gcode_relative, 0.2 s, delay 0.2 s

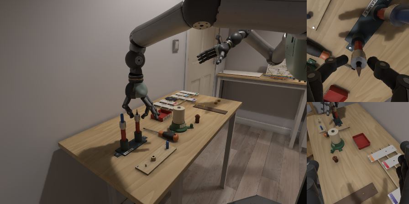R 485 -208 1116, 49 71 -51, 84 -55 4, 126, tips 0 -75 145, 23 74 147, 0 74 147, -23 74 147. L 650 323 934, 1 0 -100, 92 39 1, 30, tips 0 25 144, 23 -86 141, 0 -23 146, -23 -87 142. Base. Camera 250 885 1238, 47 -82 -34, -87 -49 -1

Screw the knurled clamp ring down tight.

T2 G91 G1 X0.5 Y0.2 Z-0.8 A-0.4 B-0.3 C24.1 S32.2
T2 M100 (index) 0.0 -2.2 -2.0
T2 M100 (ring) 0.0 -5.8 -5.0
